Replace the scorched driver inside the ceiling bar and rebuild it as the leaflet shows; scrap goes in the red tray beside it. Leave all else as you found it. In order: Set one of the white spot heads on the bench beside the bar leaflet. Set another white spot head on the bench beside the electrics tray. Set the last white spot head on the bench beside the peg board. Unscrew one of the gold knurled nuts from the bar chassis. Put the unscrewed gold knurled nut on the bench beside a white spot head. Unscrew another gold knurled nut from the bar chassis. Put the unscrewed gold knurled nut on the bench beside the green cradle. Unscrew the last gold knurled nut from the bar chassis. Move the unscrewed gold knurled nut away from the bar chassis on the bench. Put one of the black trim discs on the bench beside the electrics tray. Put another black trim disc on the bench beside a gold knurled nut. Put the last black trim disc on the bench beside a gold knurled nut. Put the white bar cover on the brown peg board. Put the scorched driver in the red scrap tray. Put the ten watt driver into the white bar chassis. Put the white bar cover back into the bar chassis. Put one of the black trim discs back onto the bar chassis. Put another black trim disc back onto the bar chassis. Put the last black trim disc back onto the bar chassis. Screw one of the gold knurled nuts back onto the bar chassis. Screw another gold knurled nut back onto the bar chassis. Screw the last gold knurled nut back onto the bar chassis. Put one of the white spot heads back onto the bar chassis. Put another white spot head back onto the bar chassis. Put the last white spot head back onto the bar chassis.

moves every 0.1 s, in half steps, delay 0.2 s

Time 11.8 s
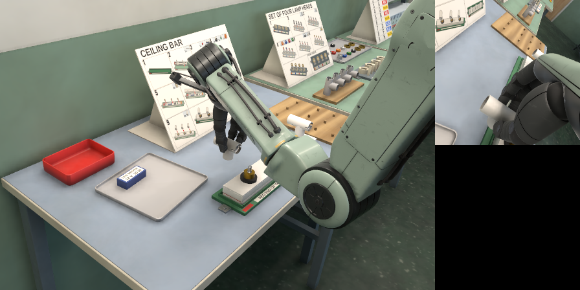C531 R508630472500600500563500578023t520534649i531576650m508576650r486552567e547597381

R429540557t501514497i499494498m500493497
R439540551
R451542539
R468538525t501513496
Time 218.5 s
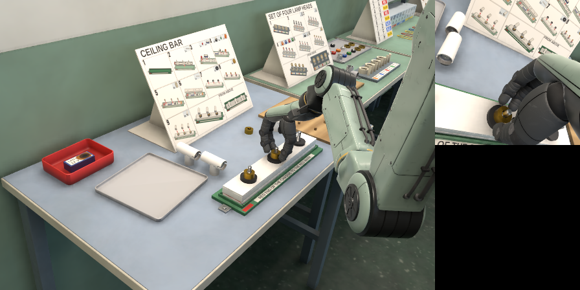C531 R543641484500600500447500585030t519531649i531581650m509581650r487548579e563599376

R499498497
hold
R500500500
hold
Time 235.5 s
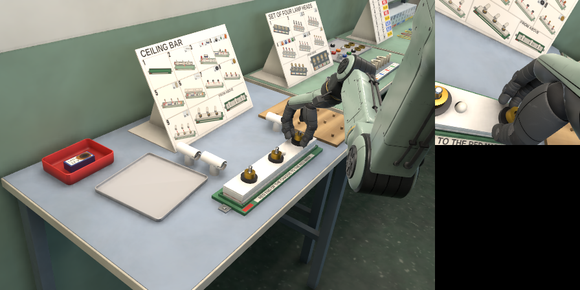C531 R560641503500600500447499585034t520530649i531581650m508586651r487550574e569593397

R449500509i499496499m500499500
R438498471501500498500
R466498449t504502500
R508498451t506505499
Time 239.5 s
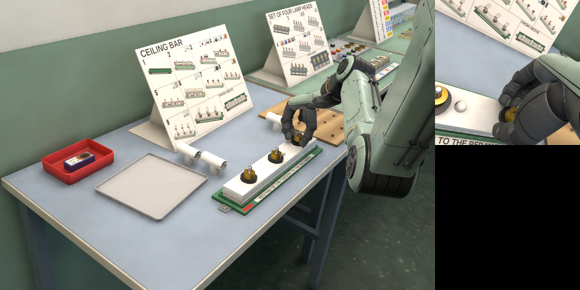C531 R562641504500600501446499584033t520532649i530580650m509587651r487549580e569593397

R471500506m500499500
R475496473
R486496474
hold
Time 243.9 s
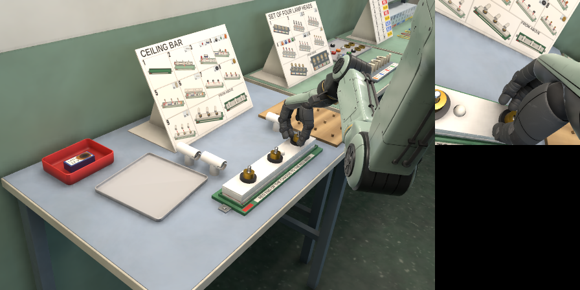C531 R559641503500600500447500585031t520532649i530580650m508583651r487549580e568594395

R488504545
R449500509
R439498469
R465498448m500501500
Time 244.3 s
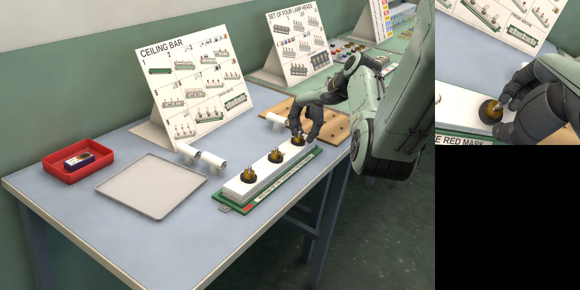C531 R565642512499600500447500585029t520532649i530581650m508580650r487549580e571590404

R508500451t504505499
R553502491t501501499
R570502535
R538504551t499499500m499492499
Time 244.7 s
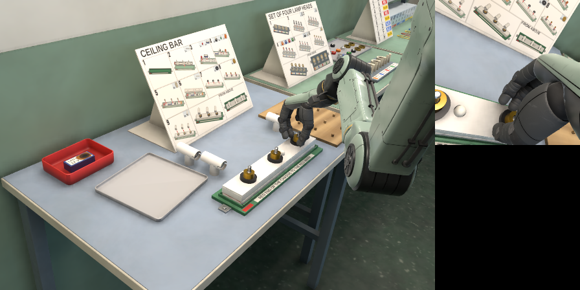C531 R559641503500600500447500585031t520532649i530580650m508583650r487549580e568594395

R490502544
R450500508m500499500
R438498471
R466498449
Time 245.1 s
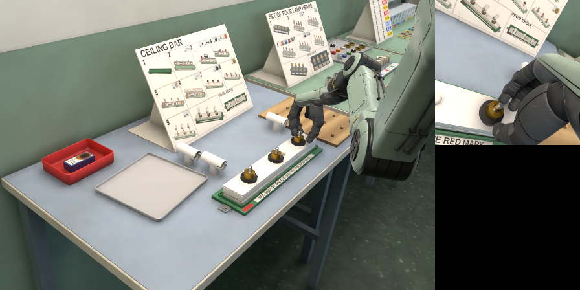C531 R565642512500600500447500585030t520531648i530581650m508580650r487549580e571590404

R508500451t505506500
R552502489t502502500
R571502533t500501500
R542504553m498493499
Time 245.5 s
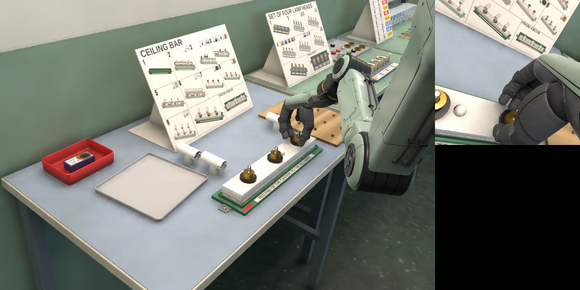C531 R559641503500600500447500585031t519531649i530580650m509583650r487549580e568594396

R490504546m499496499
R449500509m500499500
R439498469
R465498446t504502500m500501500
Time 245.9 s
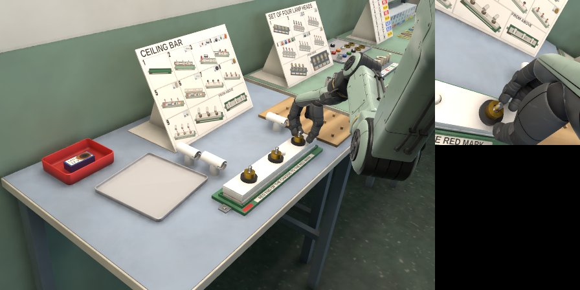C531 R565642512499600500447500585029t519532649i530581650m508580650r487549580e571590404

R506498450t506506499
R551500490t502502500
R572502536
R542504553t499499500m499493499
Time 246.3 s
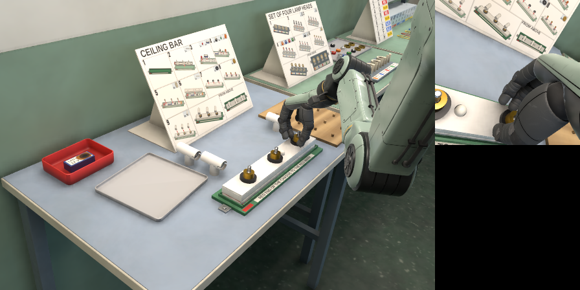C531 R559641503500600500447500585031t520531649i530580650m508583650r487549580e568594395

R493504543m500496499
R471498506m500499500
R475496473
R488498474
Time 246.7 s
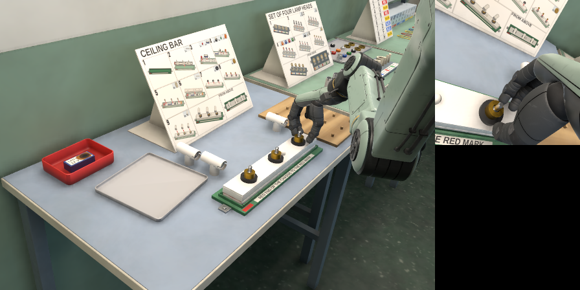C531 R565642512500600500447500585030t520532649i530581650m508581650r487549580e571590404

R497500492
hold
R499502502
Rt500501500i500499500m500498500
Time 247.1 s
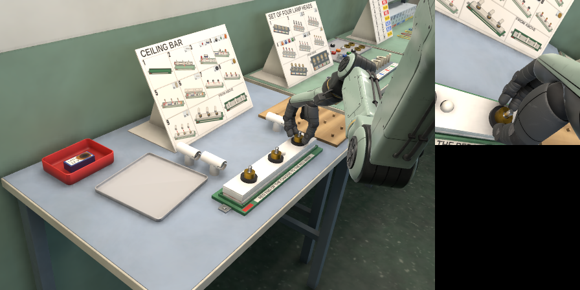C531 R562641508500600500447500585030t519531648i530580650m508581650r487549580e570592400

R499498497t500504500i500496500m500495500
hold
Rt500504500i500496500m500495500
Rt500504500i500496500m500499500
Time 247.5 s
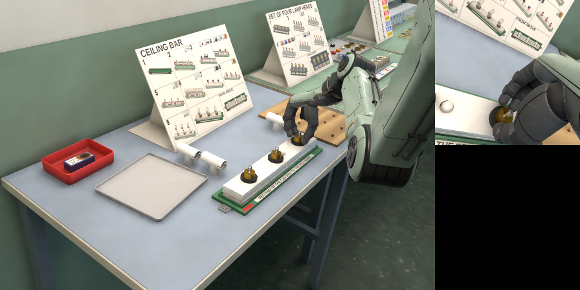C531 R562641508500600500447500585028t519532648i530579650m508579650r487549580e569592400

Ri500496500
Rt500499500i500495500m500501500
Rt500498500i500495500
Rt500505499i500498499m500497499
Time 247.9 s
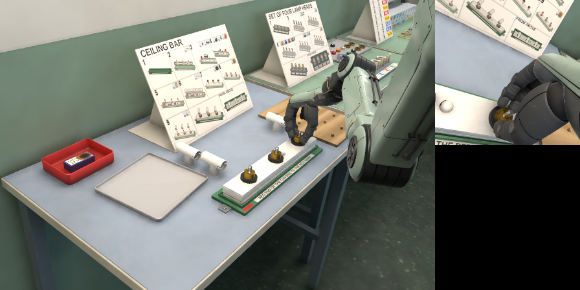C531 R562641508500600500447500585021t519535649i530575650m508576650r487549580e569592400

Rt501515496i499494497m500492497r500500497
R500500500500504500500t501516496
R500500500500526500500t501513497i499495498m500494498r500500496
R500500500500550500500t501515496i499494498m499493497r500500497
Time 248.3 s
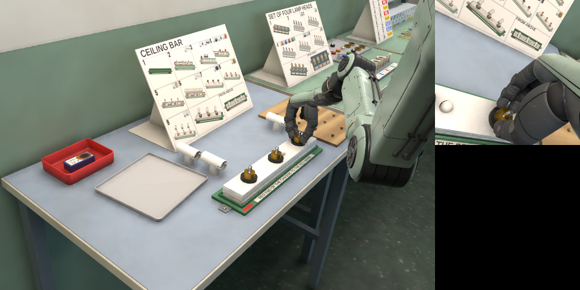C531 R562641508500600500447500585019t519536648i531572650m508575650r487549579e569592400

R500498500501560498500t503517495i499493498m499492497r500500497
R500498500501560498500t505518495i498492498m499491497r500500497
R502500501500558500500t506518495m499490496r500500497
R502500501500558500500t507520494i498492497m499489495r500501497
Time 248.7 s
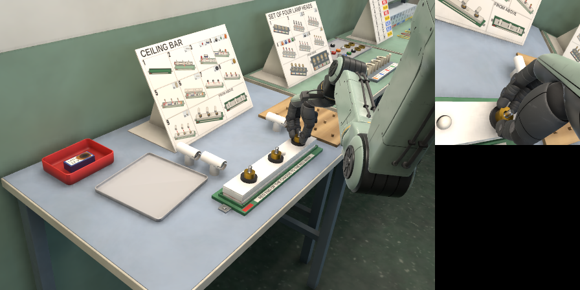C531 R562641508500600499476501597017t516538648i531571649m508576650r487549575e566594395

R502498501501558498500t508522493i498490497m499488495r500501497
R502498501501538498500t509523492i498490496m500487494r500501497
Rt511523492r500501497
Ri498492497
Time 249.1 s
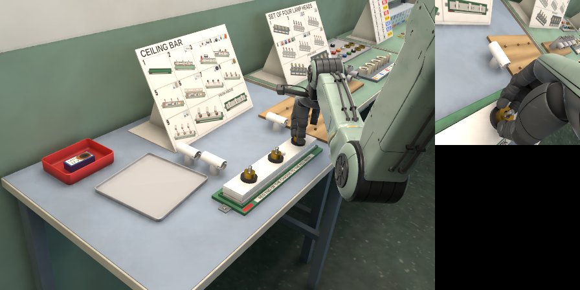C531 R561641508499600500514500599016t515538648i531571649m508576650r487549571e563595392

hold
Rt510519495i498494498m499489496r500501499
Rt504507498i499497499m499496498r500501500
Rt500499500i500500499m499500500r500500501
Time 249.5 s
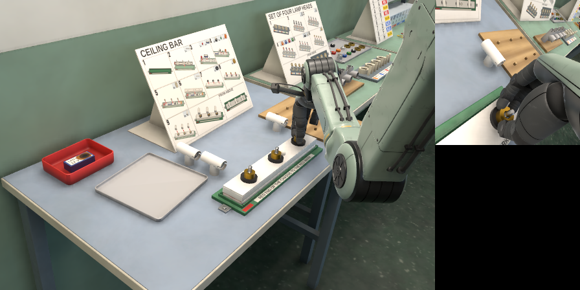C531 R561641508500600500525500597016t514538648i531570649m508576650r487551568e562595392

Ri500501500m500501500r500499501
hold
R503500499t500500499i500501500m501501500
Rt500498500i499502500m500503500
Rt502494500i500509500m500506500r500499503
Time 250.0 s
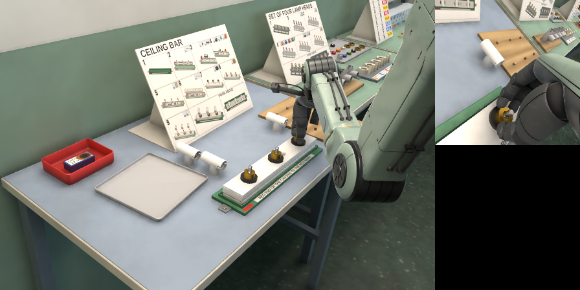C531 R562641508500600500525500597020t514535648i532572649m508578650r487550569e562595392

R501498498t504489501i500514500m500509500r500499506
R501476498t504489501i499517500m500510500r500499507
R500454500500502500500t503493501i499510501r500499507
R495450511500508500500t502497500m500503499r500499505
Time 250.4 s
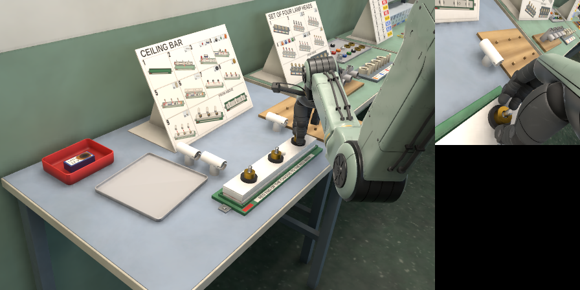C531 R562640508500600500526500597037t516528648i532583649m509585650r487549573e562595392

R493460525500512500500m500501500
R488480554498516499500i500499500r500500502
R483500578498522499500
R480510586500524500500m500499500
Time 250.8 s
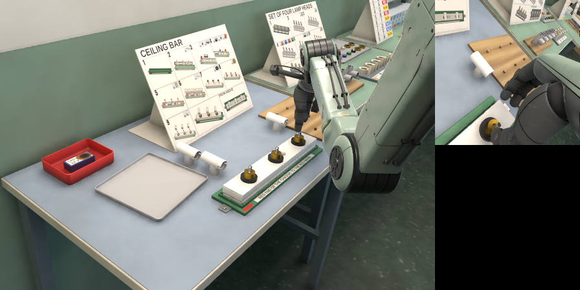C531 R561631512500600500532500595048t519523649i531590650m508590650r487548579e561593396

R482514582500522500500
R483512574502520501500
R486510564503518499500
R487512556503516499500
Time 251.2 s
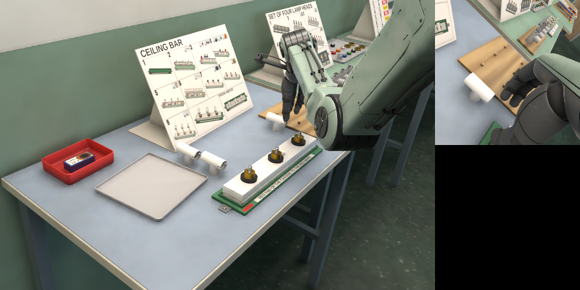C531 R557633531500600499548501588047t519523648i531590650m508590650r487548580e557584415

R488514554503514499500
R490522544502514501500
R493526530502512501500
R496518514
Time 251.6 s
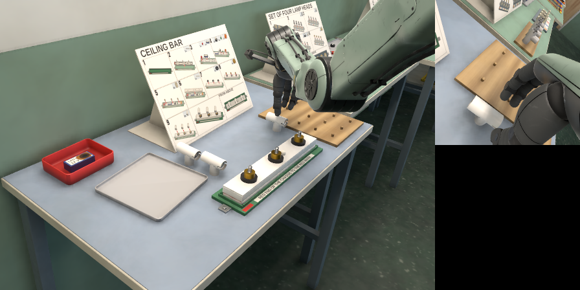C531 R554636543500600500559500581047t519523648i531590650m508590650r487548580e553572430

hold
R501500498
hold
hold
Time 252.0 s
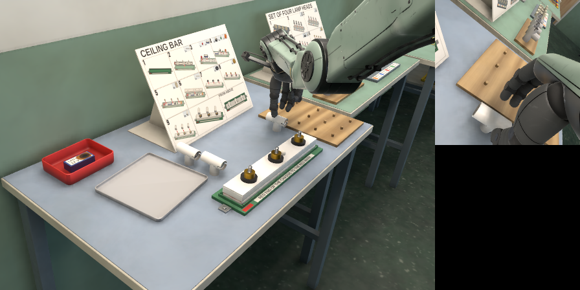C531 R553639546500600500562500579047t519523648i531590650m508590650r487548580e551566436

hold
hold
R502500501
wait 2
R500504500i500499500
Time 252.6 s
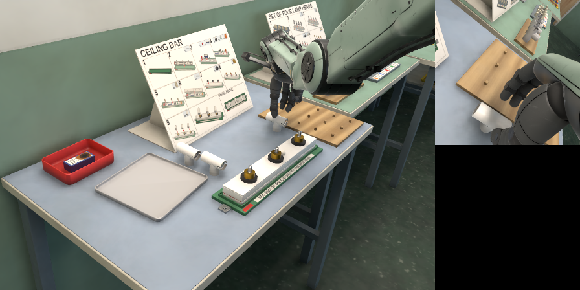C531 R554640546500600500562500579047t519523648i531590650m508590650r487548580e552566436

R498522499500502500500t500503500i500495500m500496500
R500540500t500504500i500494500m500495500
R500538500t500504500i500494500m500495500
R500524500t500504500i500494500m500495500
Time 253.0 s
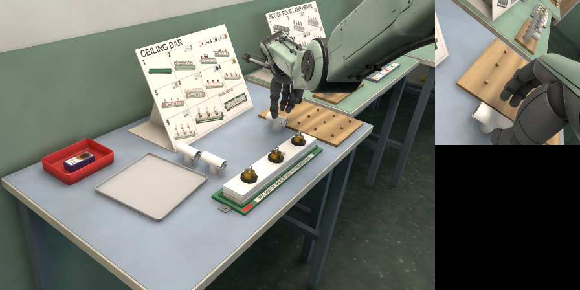C531 R554642546500600500562500578046t519523648i531588650m508589650r487548580e551565436

R498512499t500503500i500494500m500495500
Rt500504500i500494500m500495500
Rt500504500i500494500m500495500
Rt500504500i500494500m500495500
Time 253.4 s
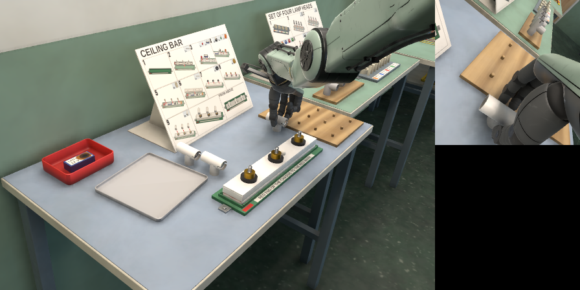C531 R554648546500600500562500578034t519528648i531580650m508582650r487548580e551562439

Rt500504500i500494500m500495500
Rt500499500i500499499m500495500
Rt501503499i499497499m500499499
Rt501509498i499495498m499498498r500500498
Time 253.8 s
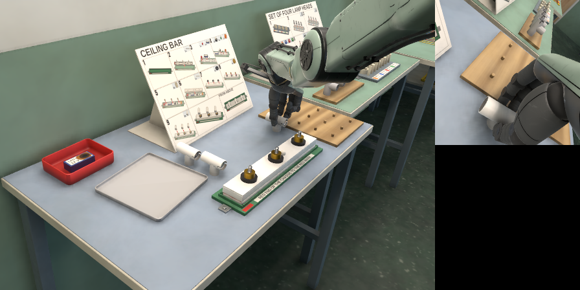C531 R553648546500600500562500578026t519531649i531575651m508577650r487548580e551562439

Rt501515497i499493498m499497498r500500496
Rm500495498
Ri499492498r500500496
Rm500494498r500500497
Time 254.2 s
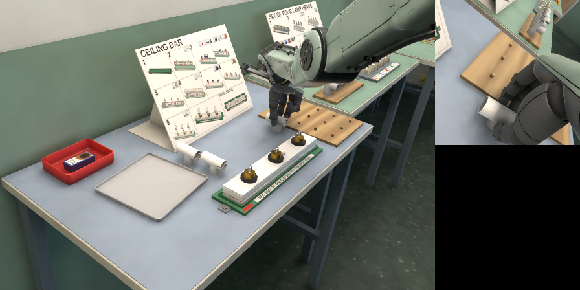C531 R553648546500600500562500578024t519531648i531574650m508576649r487548579e551562439

Rr500500497
Rt502513497r500501497
R501496498
R503482495r500501497
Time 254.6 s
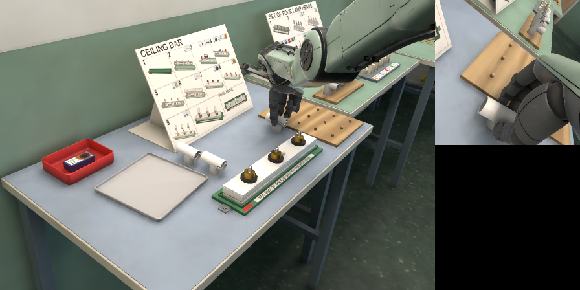C531 R553648546500600500562500578023t519532649i531574650m508576650r487549573e551562439

R503468488
R505466476r500501497
R507470466
R510472460498500499500
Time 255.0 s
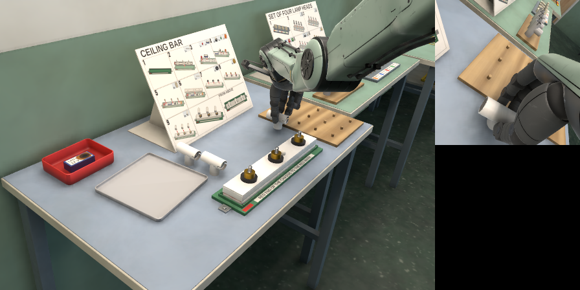C531 R554645545500600500562500578023t519532649i531574650m508575650r487550570e552566435

R510470456r500501499
R511468448
R514466441
R515462434
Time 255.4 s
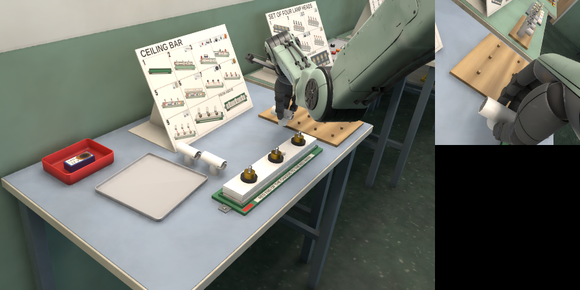C531 R556637536500600500562500578023t519532649i531574650m508575650r487551568e553577425

R516460428
R518460424
R518466429498502499500
R514480441
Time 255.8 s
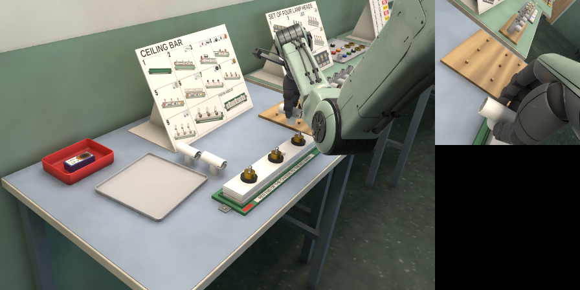C531 R559628522500600501562499578023t519532649i531574650m508575650r487551568e556586411

R509504462
R507518481
R503514493
hold
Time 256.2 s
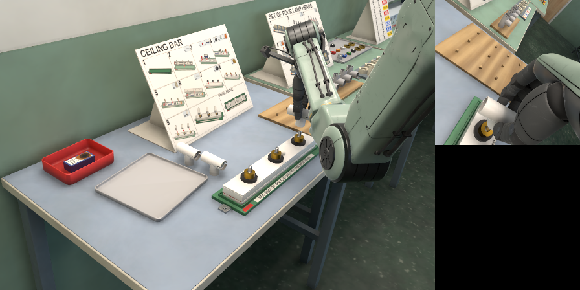C531 R562624509500600501563499578023t519532649i531574650m508575650r487551568e558592401

hold
hold
R499504502500498500500t502517496i498491497m499493498
R500510504t503528491i497485495m499488495r500500501
R500514504500498500500t505537486i497481493m499484493
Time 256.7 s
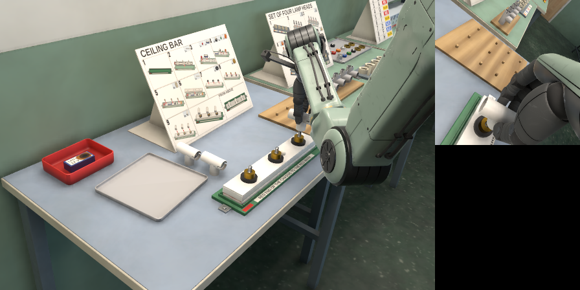C531 R562626508500600500563500578023t519532649i531574650m508575650r487551568e558592400

R499514502
R500514500t505537486i497479492m499483492r500500499
R501514498
R498516499
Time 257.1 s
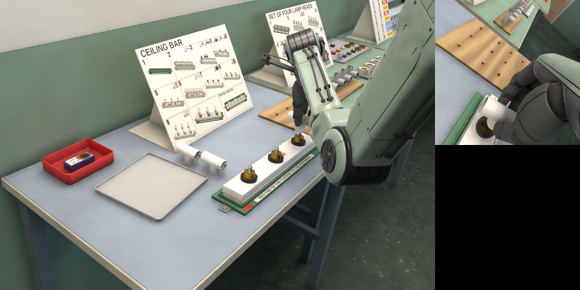C531 R562629509500600500562500579022t519533648i531574650m508575650r487551568e558592400

R498520499
R500522500
R501524498
hold
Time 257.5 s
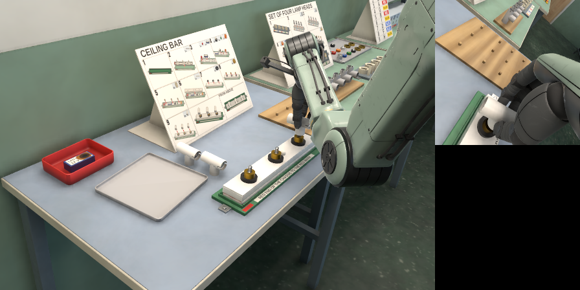C531 R562630509500600501562499579021t519533648i531574650m508575649r487551567e558592399

hold
R498508499
R498502499
R500496500
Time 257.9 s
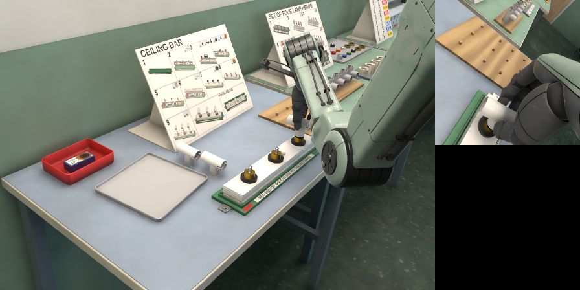C531 R562631509500600501562499579021t519533648i531574650m508575649r487551567e558592399

R500492500
hold
hold
hold
Rt502520495i498489497m500491497
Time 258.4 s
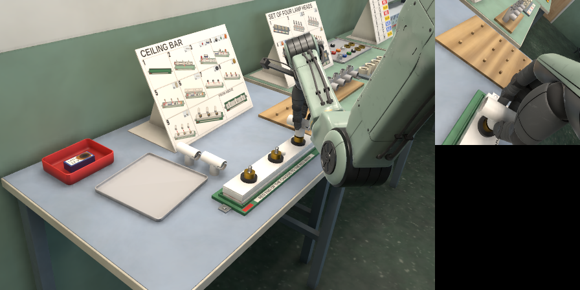C531 R562631509500600500562500579022t519533648i531573650m508575649r487551567e558592399

R500496500t500501500i500499500m500499500
Rt500499500i500501500m500501500
hold
R499498497t500500499i500501499m500501499
R499502497
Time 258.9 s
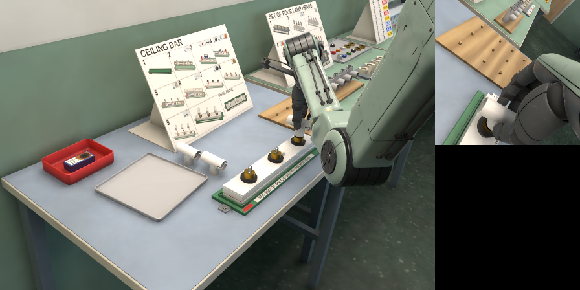C531 R562630509500600500562500579026t519531649i531575651m508576650r487551567e558592399

Rt500496500i500505500m500505500r500500501
R500498500t500493500i500511500m500509500r500498506
R500476500t500491500i500513500m500512500
R498452499r500499506
